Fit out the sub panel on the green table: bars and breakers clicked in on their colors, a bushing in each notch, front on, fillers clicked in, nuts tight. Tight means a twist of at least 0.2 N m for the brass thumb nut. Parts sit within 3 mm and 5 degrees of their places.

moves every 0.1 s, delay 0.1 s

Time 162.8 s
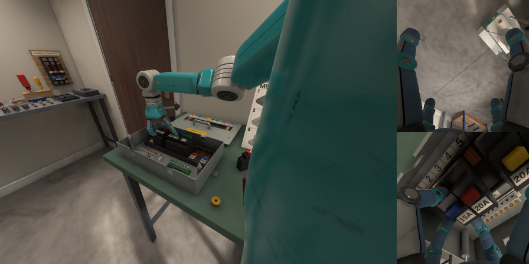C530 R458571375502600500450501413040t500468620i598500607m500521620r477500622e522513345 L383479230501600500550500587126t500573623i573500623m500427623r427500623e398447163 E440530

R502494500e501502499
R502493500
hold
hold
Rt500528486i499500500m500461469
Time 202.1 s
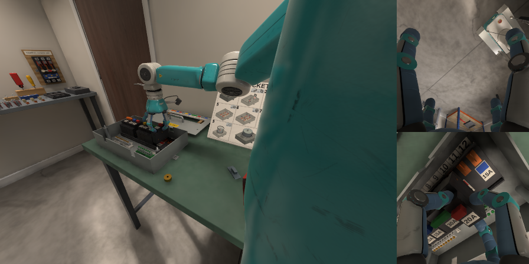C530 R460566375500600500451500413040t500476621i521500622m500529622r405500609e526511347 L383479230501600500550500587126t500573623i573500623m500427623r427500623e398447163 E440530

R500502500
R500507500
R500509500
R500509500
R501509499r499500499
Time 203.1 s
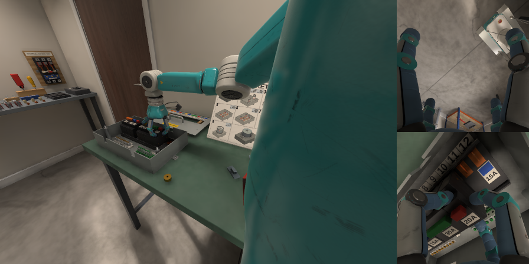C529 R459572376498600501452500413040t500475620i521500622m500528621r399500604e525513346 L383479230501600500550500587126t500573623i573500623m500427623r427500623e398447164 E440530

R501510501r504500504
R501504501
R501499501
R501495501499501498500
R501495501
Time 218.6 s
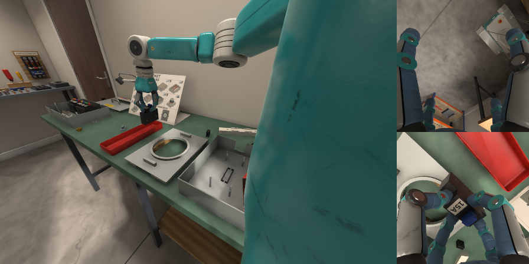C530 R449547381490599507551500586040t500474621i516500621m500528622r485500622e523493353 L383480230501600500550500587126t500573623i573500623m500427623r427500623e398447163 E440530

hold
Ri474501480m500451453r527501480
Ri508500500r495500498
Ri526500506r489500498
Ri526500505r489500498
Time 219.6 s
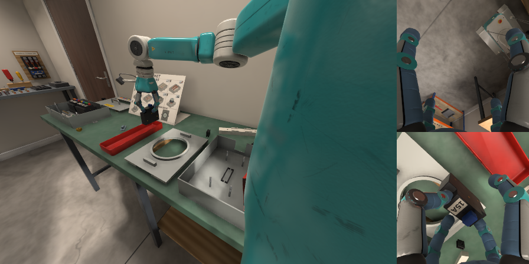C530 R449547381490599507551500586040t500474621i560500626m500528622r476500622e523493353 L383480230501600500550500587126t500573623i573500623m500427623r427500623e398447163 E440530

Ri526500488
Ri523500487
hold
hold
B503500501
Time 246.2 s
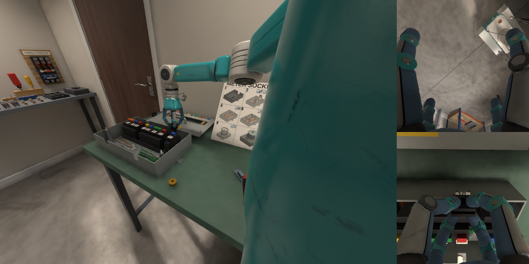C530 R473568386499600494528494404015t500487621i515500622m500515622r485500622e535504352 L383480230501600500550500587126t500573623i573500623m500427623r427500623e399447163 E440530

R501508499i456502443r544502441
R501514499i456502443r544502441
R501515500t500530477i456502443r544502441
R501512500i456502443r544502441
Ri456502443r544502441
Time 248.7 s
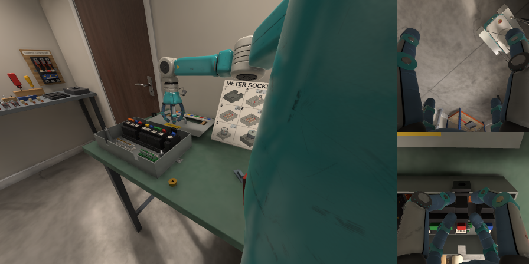C530 R473561386498600494528495404031t500478623i523500623m500522623r478500623e536501353 L383480230501600500550500587126t500573623i573500623m500427623r427500623e398447163 E440530

R501499500
hold
hold
hold
B497500500
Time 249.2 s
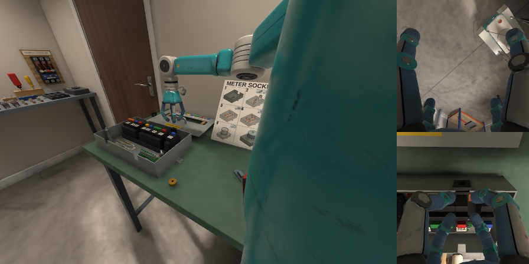C530 R473561386498600494528494404031t500478623i523500623m500522623r477500623e536501353 L383480230501600500550500587126t500573623i573500623m500427623r427500623e398447163 E440530

B490500500
B483500500
B476500500
B468500500
B461500500
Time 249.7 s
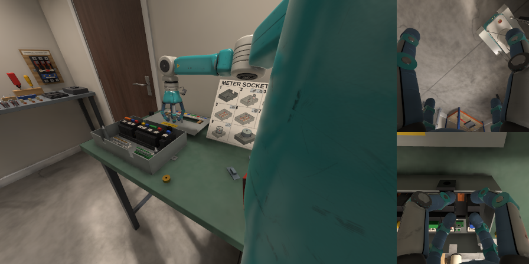C530 R473561386499600494528494404031t500478623i523500623m500522623r477500623e537501353 L383480230501600500550500587126t500573623i573500623m500427623r427500623e399447163 E440530

B455500501
B449500501
B443500501
B439500501
B435500501
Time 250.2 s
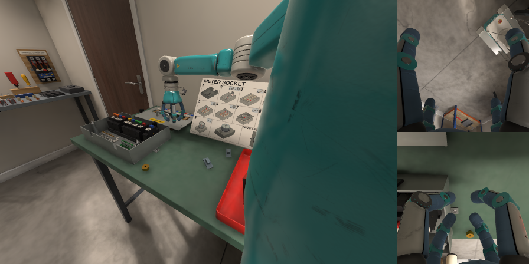C530 R473561386499600494528494404031t500478623i523500623m500522623r477500623e537501353 L383480230501600500550500587126t500573623i573500623m500427623r427500623e399447163 E440530

B432500501
B429500501
B428500501
B427500502
B428500502
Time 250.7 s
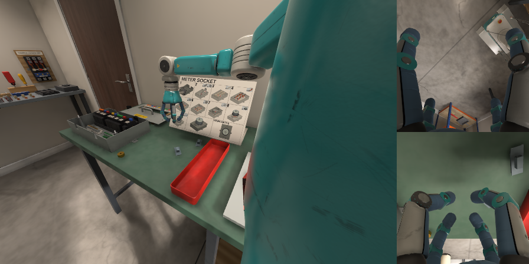C530 R473561386499600494528494404031t500478623i523500623m500522623r477500623e536501353 L383480230501600500550500587126t500573623i573500623m500427623r427500623e398447163 E440530

B429500501
B431500501
B433500501
B436500502
B441500502
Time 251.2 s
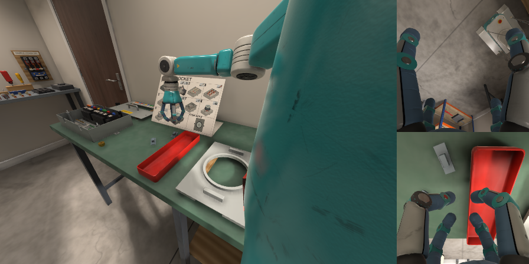C530 R473561386498600494528495404031t500478623i523500623m500522623r477500623e536501353 L383480230501600500550500587126t500573623i573500623m500427623r427500623e398447163 E440530

B446500501
B452500501
B458500501
B465500501
B471500501
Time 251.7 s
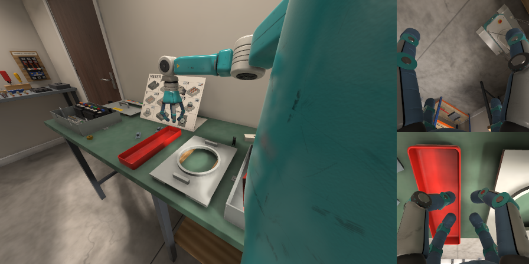C530 R473561386498600494528495404031t500478623i523500623m500522623r477500623e536501354 L383479230501600500550500587126t500573623i573500623m500427623r427500623e398447163 E440530

B479500501
B486500501
hold
hold
hold
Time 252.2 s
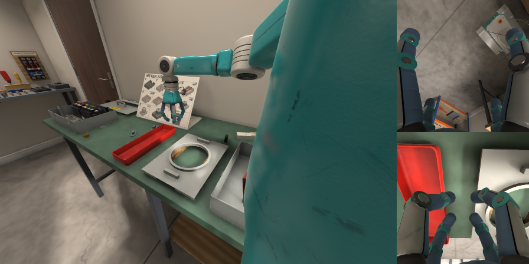C530 R473561386498600494528495404031t500478623i523500623m500522623r477500623e536501353 L383480230501600500550500587126t500573623i573500623m500427623r427500623e398447163 E440530

hold
hold
hold
hold
hold
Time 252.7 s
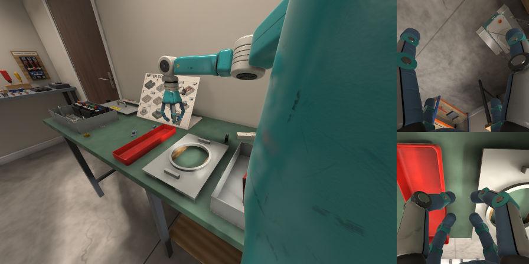C530 R473561386499600494528494404031t500478623i523500623m500522623r477500623e536501353 L383480230501600500550500587126t500573623i573500623m500427623r427500623e398447163 E440530

hold
hold
R516498499500510500500t500497500i502500500m500503500r498500500 B500500500
R532499498500520499500
R547499498500528499500
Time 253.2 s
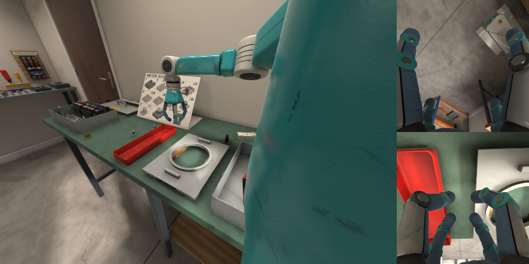C530 R480561386498600494513495401034t500476623i524500623m500524623r476500623e544501354 L383480230501600500550500587126t500573623i573500623m500427623r427500623e399447163 E440530

R554498497500533499500
R557498497500536498500i501500500
R556499497500536498500
R556499497500536498500
R557499497500537498500
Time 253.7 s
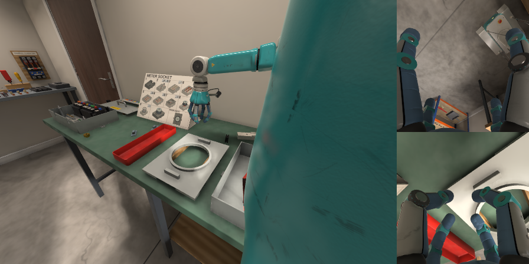C530 R509561384498600497451496413037t500475623i525500623m500525623r475500623e572494351 L383480230501600500550500587126t500573623i573500623m500427623r427500623e399447163 E440530

R557498497501536499500e545477486
R555501497501535499500
R546513497501530498500
R534526498500522498500
R519530499500512499500
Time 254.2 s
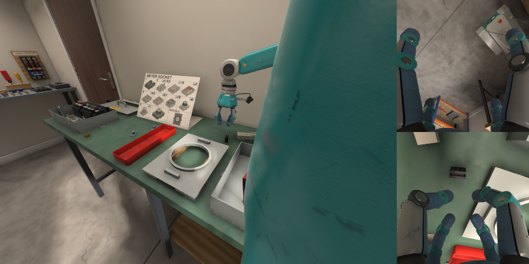C530 R534566383499600500412499453037t500475623i525500623m500525623r475500623e589487345 L383480230501600500550500587126t500573623i573500623m500427623r427500623e398447163 E440530

R507525500
R501514500
hold
hold
hold
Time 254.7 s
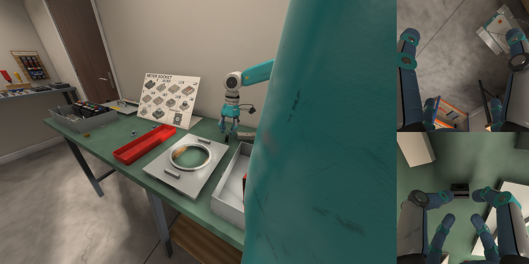C530 R536574383500600500410500456037t500475623i525500623m500525623r475500623e589491344 L383480230501600500550500587126t500573623i573500623m500427623r427500623e398447163 E440530

R503510501
R505520502500499500500
R504523502
R502518501
R500511499
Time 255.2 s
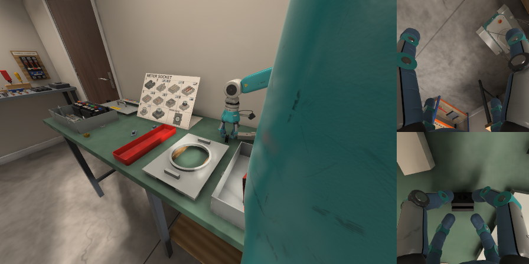C530 R537582384500600500410500455037t500475623i525500623m500525623r475500623e588496343 L383480230501600500550500587126t500573623i573500623m500427623r427500623e398447163 E440530

hold
hold
hold
Rt500504500i494500500m500496500r505500500
hold
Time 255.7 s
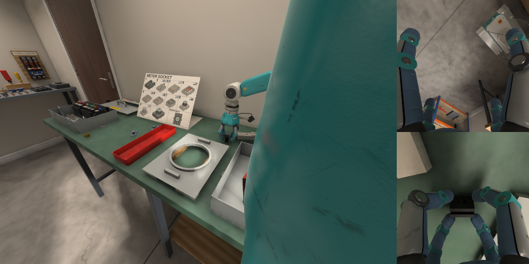C530 R537584384500600500411500455036t500475623i525500623m500525623r476500623e587498343 L383480230501600500550500587126t500573623i573500623m500427623r427500623e398447163 E440530

hold
Rt500504500i494500499m500496500r505500500
R501499500t500504500i494500499m500496500r505500500
Ri495500500m500496500r505500500
Rt500504500i495500500m500496500r505500500
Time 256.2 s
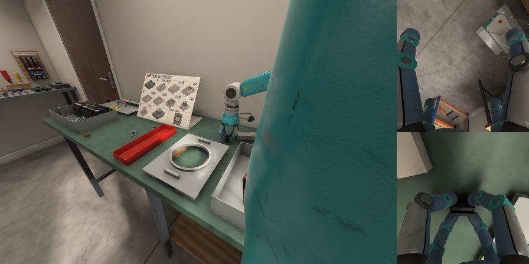C530 R537584384500600500411500455025t500481623i517500623m500519623r482500623e587498343 L383480230501600500550500587126t500573623i573500623m500427623r427500623e398447163 E440530

Rt500501500i499500499m500499499r502500499
Rt500516491i476500484m500476486r525500484
Rt500530477i459500461m500459464r541500461
Rt500537465i455500443m500455446r545500443
Rt500534468i456500445m500456448r544500446
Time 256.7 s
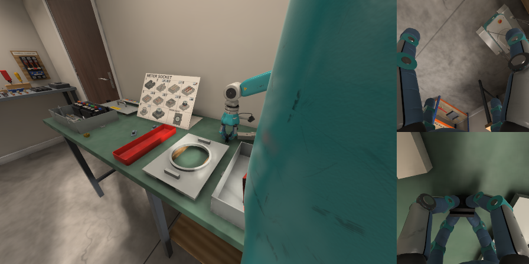C530 R537584384500600500411500455017t500486621i515500622m500516622r485500622e587498343 L383480230501600500550500587126t500573623i573500623m500427623r427500623e398447163 E440530

R500490500
R501476500t500533470
R500462499
R499451499
R490450496500496500500
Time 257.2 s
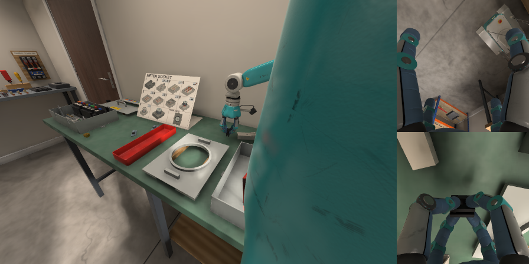C530 R537569384500600500410500455017t500486620i515500622m500516622r485500622e590487344 L383480230501600500550500587126t500573623i573500623m500427623r427500623e398447163 E440530

R475457491500490500500
R462471486500485500500
R453486483500482500500
R449496482500481500500
R448498482500480500500
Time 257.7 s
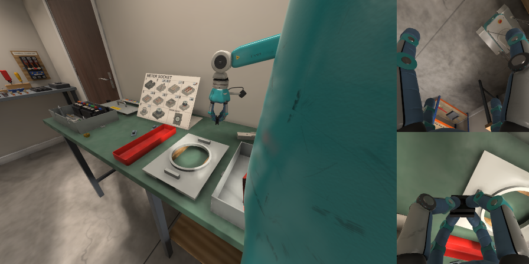C530 R516557377500600500426500433017t500486620i515500622m500516622r485500622e581486349 L383480230501600500550500587126t500573623i573500623m500427623r427500623e398447163 E440530

R447498482500480501500
R448499481500480501500
R448499481500481500500
R448498482500481500500t500532471m500456447
R448498482500480501500
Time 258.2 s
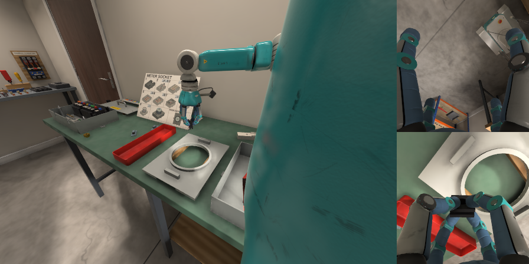C530 R488557367500600500455500411017t500486620i515500622m500516622r485500622e558498353 L383480230501600500550500587126t500573623i573500623m500427623r427500623e398447163 E440530

R449499481500480501500
R448499481500481500500
R448498482501481500500
R448498481501480501500
R449498481500480501500
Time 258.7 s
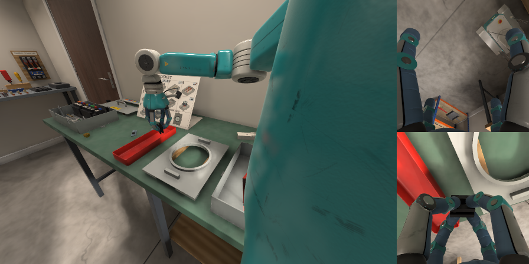C530 R459557358500600500491500400017t500486620i515500622m500516622r485500622e531503351 L383480230501600500550500587126t500573623i573500623m500427623r427500623e399447163 E440530

R449498481500481500500
R450498482501481500500
R456499484501483501500
R466499487500487501500
R480498492500492500500
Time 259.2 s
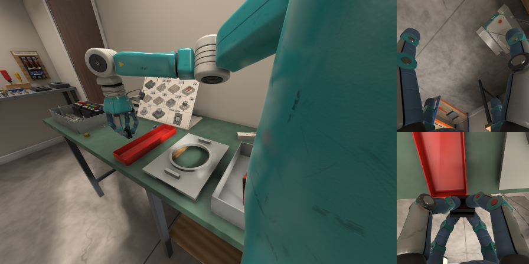C530 R435557349500600500523500403017t500486620i515500622m500516622r485500622e507501343 L383480230501600500550500587126t500573623i573500623m500427623r427500623e399447163 E440530

hold
hold
R502499500
Rt500532472i456501444
B502500500
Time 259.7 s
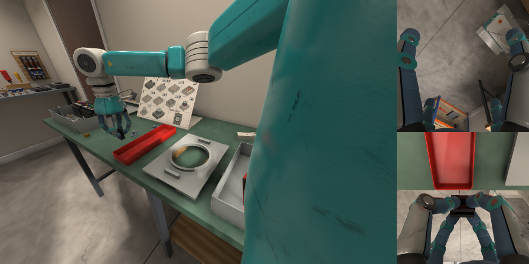C530 R432557348500600500525500403017t500486620i515500622m500516622r485500622e504501342 L383480230501600500550500587126t500573623i573500623m500427623r427500623e399447163 E440530

B508500500
R500499500 B516500499
B524500499
B532500499
B539500498
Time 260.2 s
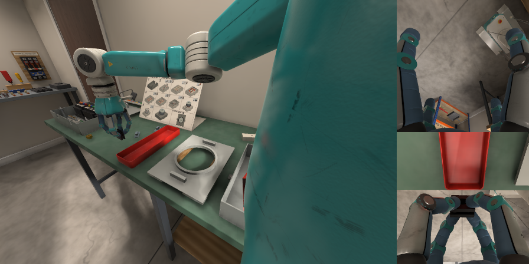C530 R432557348500600500525500403017t500486620i515500622m500516622r485500622e504501342 L383480230501600500550500587126t500573623i573500623m500427623r427500623e398447163 E440530

B547500497
B553500497
B559499496
B563499496
Rt500531473i456501444m501456446r544501446 B567499499
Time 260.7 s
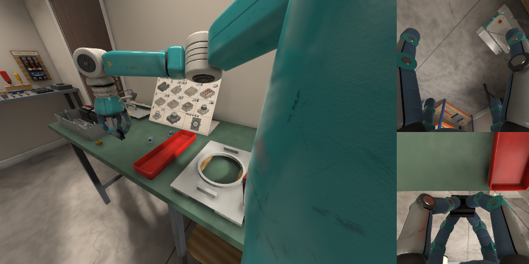C530 R432557348500600500525500403017t500486620i515500622m500516622r485500622e504501342 L383480230501600500550500587126t500573623i573500623m500427623r427500623e399447163 E440530

B570499501
B570499500
B571499500
B571499500
B569499501
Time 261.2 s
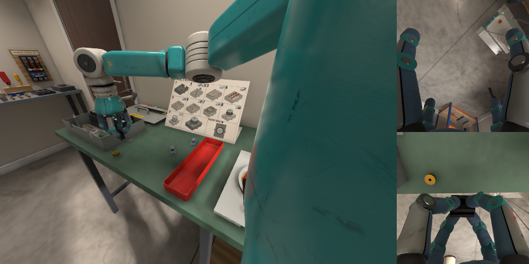C530 R432557348500600500525500403017t500486620i515500622m500516622r485500622e505501342 L383480230501600500550500587126t500573623i573500623m500427623r427500623e399447163 E440530

B566499501
Rt500531474i456501444m501456446r544501446 B562499501
Ri456501444m501456446r544501446 B558499501
Ri456501444m501456446r544501446 B552499501
Ri456501443r544501445 B545499502
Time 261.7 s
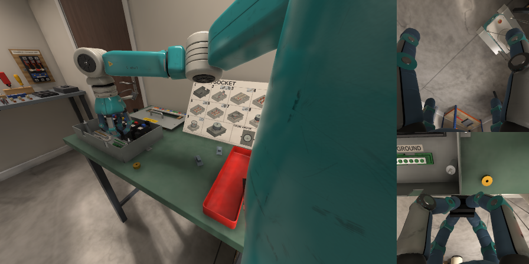C530 R433557348500600500525500403017t500486620i515500622m500516622r485500622e505501341 L383480230501600500550500587126t500573623i573500623m500427623r427500623e399447162 E440530

Ri456501443r544501445 B538499503
Ri456501443r544501445 B530499504
Ri456501443m501456446r544501445 B522499505
Ri456501443m501456446r544501445 B514499505
Ri456501443m501456446r544501446
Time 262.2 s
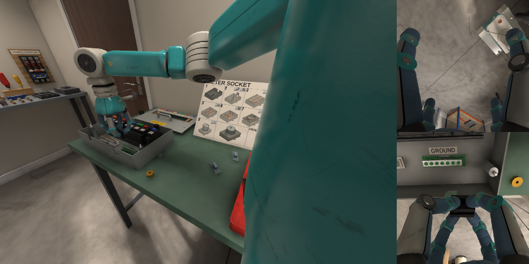C530 R433557348500600500525500403017t500486620i515500622m500516622r485500622e505501342 L383480230501600500550500587126t500573623i573500623m500427623r427500623e399447162 E440530

Ri456501443m501456446r544501446
Rt500531475i456501443m501456446r544501446
Ri456501443m501456446r544501446
Ri456501443m501456446r544501446
Ri456501443m501456446r544501446
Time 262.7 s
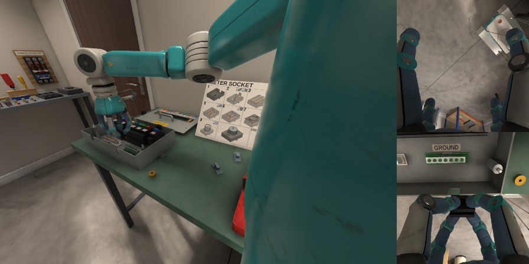C530 R432557348500600500525500403017t500486620i515500622m500516622r485500622e504501342 L383480230501600500550500587126t500573623i573500623m500427623r427500623e399447163 E440530

Ri456501443m501456446r544501446
Ri456501443m501456446r544501446
Ri456501442m501456445r544501445
Ri456501442m501456445r544501445
R498500499499499500500i456501442m501456445r544501445 B500500500
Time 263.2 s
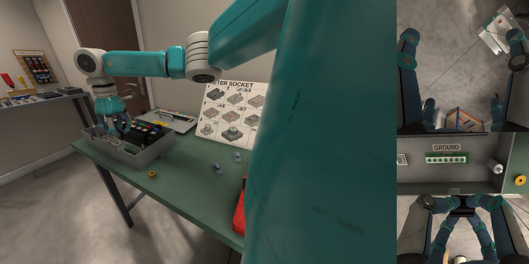C530 R432557348500600500525500403017t500486620i515500622m500516622r485500622e504501342 L383480230501600500550500587126t500573623i573500623m500427623r427500623e399447163 E440530

R490506498496496499500i456501442m501456445r544501445
R484512497495494499500i456501442m501456445r544501445
R487518497496495500500i456501442m501456445r544502445
R495519498499498500500i456501442m501456445r544502445
R500511500i456501442m501456445r544502445
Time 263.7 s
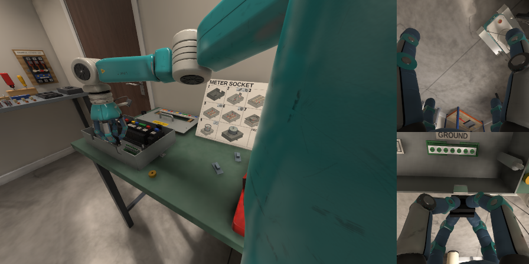C530 R427564347502600494532494405017t500486620i515500622m500516622r485500622e497501335 L383480230501600500550500587126t500573623i573500623m500427623r427500623e399447163 E440530

Rt501530476i456501442m501456445r544502446
Ri456501442m501456445r544502446
Ri456501442m501456445r544502446
R501499500i456501442m501456445r544502446
R502501500i456501442m501456445r544502446
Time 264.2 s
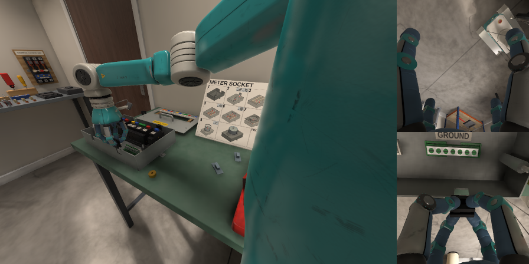C530 R427565348502600494532494405017t500486620i515500622m500516622r485500622e496502335 L383480230501600500550500587126t500573623i573500623m500427623r427500623e399447163 E440530

R502503500i456501442m501456445r544502446
R501503499i456501442m501456445r544502446
R500502498i456501442m501456445r544502446
R499501498i456501442m501456445r544502446
R499501497t501530477i456501442m501456445r544502446
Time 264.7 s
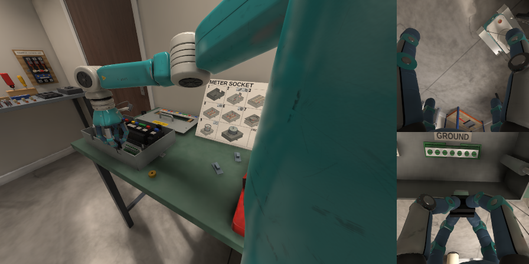C530 R427567348502600494532494405017t500486620i515500622m500516622r485500622e496502335 L383480230501600500550500587126t500573623i573500623m500427623r427500623e398447163 E440530

R500502499t501530477i456501442m501456445r544502446
R501502500t501530477i456501442m501456444r544502446
Ri456501442m501456445r544502446
Ri456501442m501456445r544502446
Ri456501442m501456445r544502446
Rt501530477i456501442m501456445r544502446
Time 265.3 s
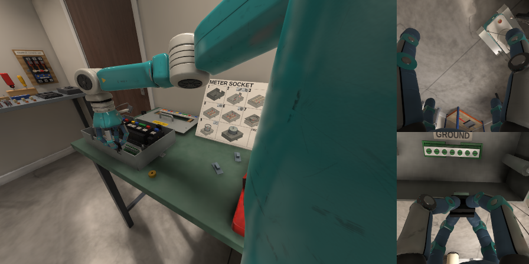C530 R427568347502600494532494405017t500486621i515500622m500516622r485500622e496503334 L383480230501600500550500587126t500573623i573500623m500427623r427500623e399447163 E440530

R501500500t501530477i456501442m501456445r544502446
R501506500t501530477i456501442m501456445r544502446
R501513499t501530477i456501442m501456445r544502446
R501515499t501530477i456501442m501456445r544502446
R501513499t501530477i456501442m501456445r544502446
R501506500t501530477i456501442m501456445r544502446
